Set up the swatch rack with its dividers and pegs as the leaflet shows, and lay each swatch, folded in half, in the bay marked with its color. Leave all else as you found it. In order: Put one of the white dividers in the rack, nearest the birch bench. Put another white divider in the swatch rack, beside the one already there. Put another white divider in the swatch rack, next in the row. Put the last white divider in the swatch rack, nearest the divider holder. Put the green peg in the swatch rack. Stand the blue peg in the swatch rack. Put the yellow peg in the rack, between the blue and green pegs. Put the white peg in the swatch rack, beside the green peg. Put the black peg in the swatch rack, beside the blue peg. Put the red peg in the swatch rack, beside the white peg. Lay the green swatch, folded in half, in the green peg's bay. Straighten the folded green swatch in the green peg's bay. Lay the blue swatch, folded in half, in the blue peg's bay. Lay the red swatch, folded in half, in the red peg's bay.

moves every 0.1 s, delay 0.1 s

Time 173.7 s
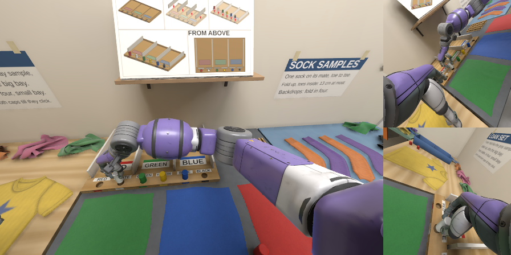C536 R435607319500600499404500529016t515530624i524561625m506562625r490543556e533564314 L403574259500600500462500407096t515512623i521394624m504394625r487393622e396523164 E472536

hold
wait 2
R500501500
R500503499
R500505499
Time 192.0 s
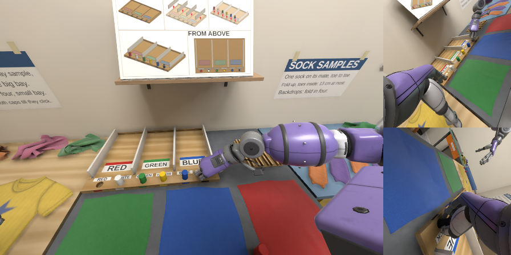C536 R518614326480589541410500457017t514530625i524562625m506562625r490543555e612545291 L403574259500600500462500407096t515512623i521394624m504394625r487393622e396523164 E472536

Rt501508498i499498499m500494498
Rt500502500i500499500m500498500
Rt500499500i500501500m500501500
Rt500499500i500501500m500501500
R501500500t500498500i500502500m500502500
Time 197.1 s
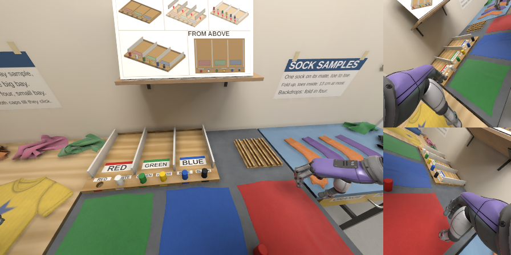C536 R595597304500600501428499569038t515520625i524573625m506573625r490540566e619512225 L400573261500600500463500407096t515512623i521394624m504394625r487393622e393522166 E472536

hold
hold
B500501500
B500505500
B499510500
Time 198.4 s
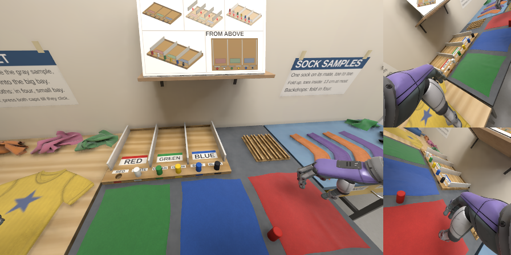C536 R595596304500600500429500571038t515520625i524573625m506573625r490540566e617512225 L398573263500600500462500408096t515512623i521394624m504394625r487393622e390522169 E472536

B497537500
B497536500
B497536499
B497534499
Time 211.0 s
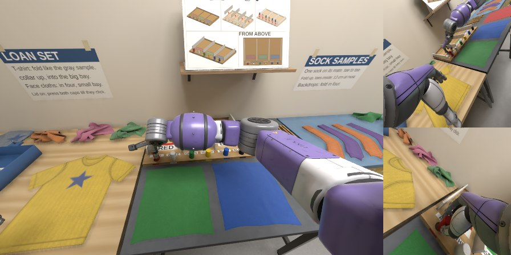C536 R459607350500600500456500590016t515531624i524562625m506562625r490543555e546556321 L399571261500600500463500407096t515512623i521394624m504394625r487393622e392520166 E472536

hold
hold
R500498500
R500496500500500501500
R501497500500500503500
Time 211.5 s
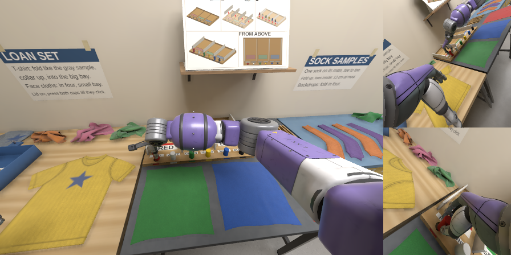C536 R459607350500600500456500590016t515531624i524562625m506562625r490543555e546556321 L399571261500600500463500407096t515512623i521394624m504394625r487393622e392520166 E472536

R501500499500500505500
R500501499501500505500
R500501500501500505500
R500501500500500505500
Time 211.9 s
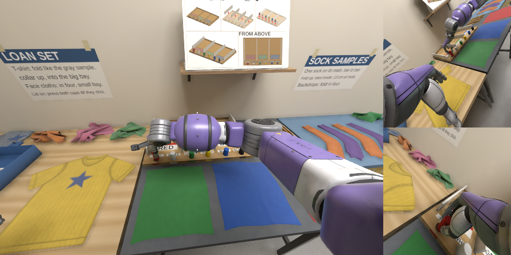C536 R459606350493600501456496590016t515531624i524562625m506562625r490543555e548557320 L398571261500600500463500407096t515512623i521394624m504394625r487393622e392520166 E472536

R500501500500500505500
R500500500500500504500
R501501500500500503500
hold
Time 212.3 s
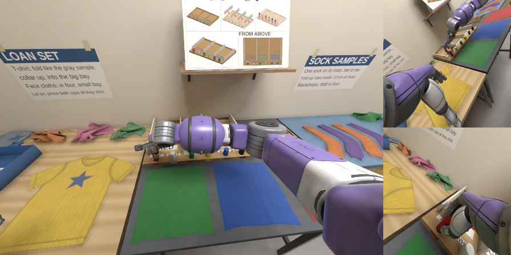C536 R459607350487599501457493590016t515531624i524562625m506562625r490543555e551558320 L399571261500600500463500407096t515512623i521394624m504394625r487393622e392520166 E472536

R500500499
hold
hold
Rt500511497
hold
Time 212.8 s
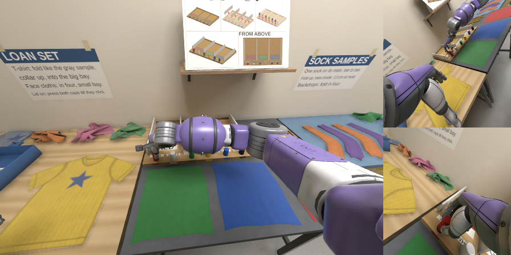C536 R459607350486599501457493590016t515531624i524562625m506562625r490543555e552559320 L399571261500600500463500407096t515512623i521394624m504394625r487393622e392520166 E472536

hold
R500501500
R500502501
R499503501
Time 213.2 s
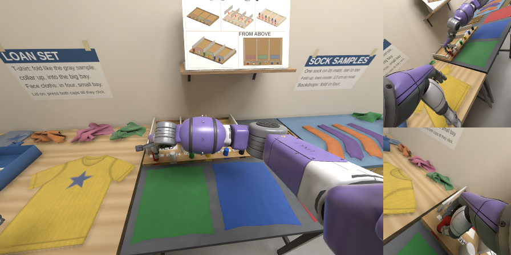C536 R459607350486599501457493590016t514531624i524562625m506562625r490543555e552559320 L399571261500600500463500407096t515512623i521394624m504394625r487393622e392520166 E472536

R499503500
R500503500
R501503500
R500503500
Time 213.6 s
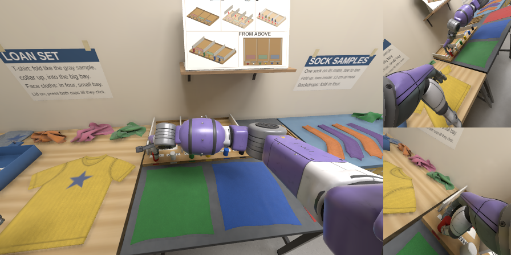C536 R458608350486599501457493590015t514531624i524561625m506562625r490543555e552559319 L399571261500600500463500407096t515512623i521394624m504394625r487393622e392520166 E472536

R500504500
R500504500
R500505500
R500505500
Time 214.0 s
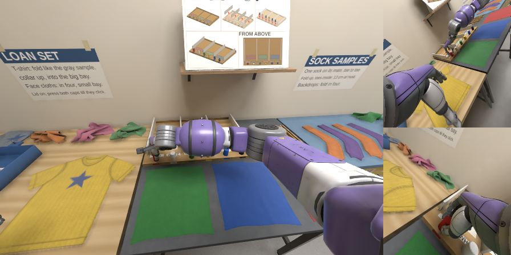C536 R459610350486599501457493590014t514532624i524561625m506561625r490543555e552560319 L399571261500600500463500407096t515512623i521394624m504394625r487393622e392520166 E472536

R500505500
R500504500t502510497i499494498m501494497
R500504500
R500505500
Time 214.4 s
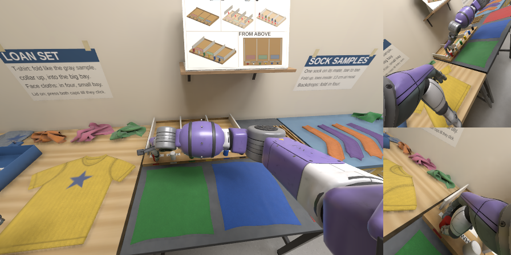C536 R458612350486599501457493590014t514532624i524561625m506561624r490543555e552561319 L399571261500600500463500407096t515512623i521394624m504394625r487393622e392520166 E472536

R500500500m500496499
hold
R500500500
hold
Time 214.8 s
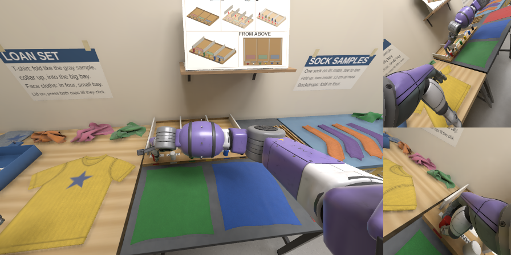C536 R458612350486599501457493590015t515531624i524561625m507561624r490543555e552561319 L399571261500600500463500407096t515512623i521394624m504394625r487393622e392520166 E472536

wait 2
Rt501508498i499496499m500497499
Rt500502500i500499500m500499500
Rt500500499i500501500m500501500
Rt500499500i500501500m500501500
Rt500499500i500502500m500502500
Rt500498500i500502500m500502500
Rt500494500i500507500m500508500r500499503
Rt501492500i500509500m500509500r500498506
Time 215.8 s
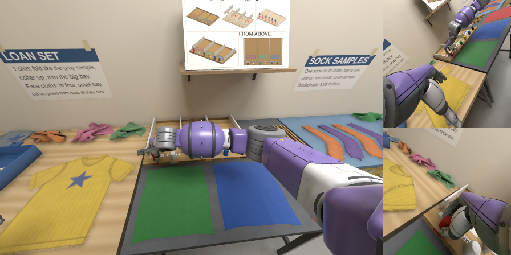C536 R458612350486599501457493590022t514527624i524564625m507564625r490543555e552561319 L399571261500600500463500407096t515512623i521394624m504394625r487393622e392520166 E472536

Rt501494500r500497507
Rr500498506
Ri499502500r500499504
Rm500501500r500500503
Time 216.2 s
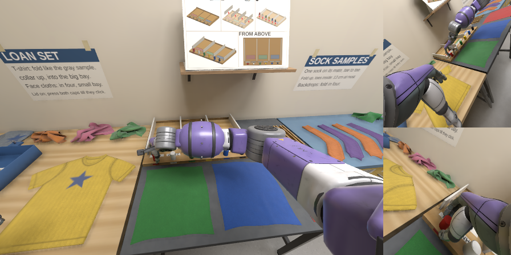C536 R458612350486599501457493590037t515520624i524573625m507573625r490540563e552561319 L399571261500600500463500407096t515512623i521394624m504394625r487393622e392520166 E472536

hold
hold
R500493500
R500485500
